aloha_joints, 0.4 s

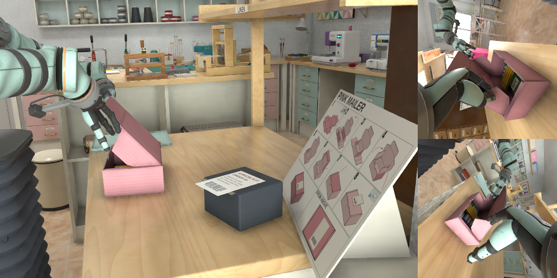R joints 43 77 -46 135 82 -46 -8, 394 -153 932, 35 8 -93, 13 98 13, 79, tips 13 -6 104, 18 85 106, 3 85 105. L joints 39 63 -50 130 59 -40 -17, 421 96 899, 58 -17 -80, 5 98 -17, 0, tips 12 -34 103, 18 -43 105, 4 -44 105. Torso joints 240. Base. Camera 458 -1001 1142, 17 95 -26, 98 -18 -3
[0.676, 1.098, -0.869, 2.272, 1.030, -0.691, -0.291, 0.00, 0.012, -0.034, 0.103, 0.018, -0.043, 0.105, 0.004, -0.044, 0.105, 0.742, 1.348, -0.796, 2.363, 1.437, -0.798, -0.136, 0.98, 0.013, -0.006, 0.104, 0.018, 0.085, 0.106, 0.003, 0.085, 0.105, 0.240, 0.000, 0.000, 0.000]

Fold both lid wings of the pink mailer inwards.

[0.677, 1.096, -0.869, 2.270, 1.030, -0.691, -0.290, 0.00, 0.017, -0.063, 0.086, 0.016, -0.024, 0.094, 0.004, -0.031, 0.097, 0.896, 1.316, -0.841, 2.276, 1.595, -0.978, 0.164, 0.98, 0.013, -0.006, 0.105, 0.018, 0.085, 0.106, 0.003, 0.086, 0.105, 0.240, 0.000, 0.000, -0.001]
